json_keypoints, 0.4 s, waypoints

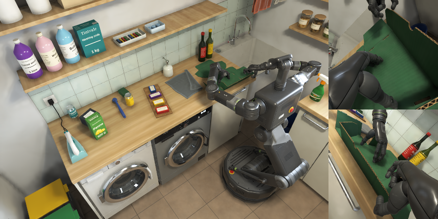R 434 -245 51, 29 19 -94, 78 52 34, 31, tips 16 15 107, 16 79 108, 6 44 74, -10 40 66, -21 39 59. L 547 -72 15, 1 -3 -100, 2 100 -3, 96, tips 15 12 123, 21 -106 124, 4 -106 125, -13 -107 121, -28 -104 102. Base. Camera -590 1220 1401, 61 -35 -72, -56 -82 -8
{"right": {"points": [399.8, -267.9, 163.2, 414.3, -258.2, 41.8, 453.9, -231.6, 59.3], "thumb": [16.4, 15.3, 107.2], "index": [15.9, 78.5, 107.6], "middle": [6.1, 43.6, 74.4], "ring": [-9.6, 40.2, 66.1], "little": [-21.4, 39.5, 59.3]}, "left": {"points": [545.7, -68.5, 135.3, 548.1, -13.8, 13.7, 545.9, -129.8, 16.9], "thumb": [15.1, 12.4, 122.6], "index": [21.4, -105.8, 124.2], "middle": [4.3, -105.5, 125.3], "ring": [-12.5, -107.0, 121.4], "little": [-27.8, -104.4, 102.1]}, "base": [0.0, 0.0, 0.000]}

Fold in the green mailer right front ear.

{"right": {"points": [403.4, -268.5, 162.2, 417.6, -258.9, 40.7, 457.4, -232.1, 58.2], "thumb": [16.2, 15.2, 107.3], "index": [16.4, 78.9, 107.8], "middle": [6.0, 43.6, 74.7], "ring": [-9.6, 40.3, 66.2], "little": [-21.0, 39.4, 59.7]}, "left": {"points": [545.9, -71.4, 127.1, 547.3, -13.1, 7.2, 545.0, -129.1, 6.9], "thumb": [16.1, 7.7, 123.5], "index": [21.2, -106.6, 124.3], "middle": [3.4, -107.0, 126.2], "ring": [-13.0, -106.7, 121.6], "little": [-27.7, -104.1, 102.5]}}
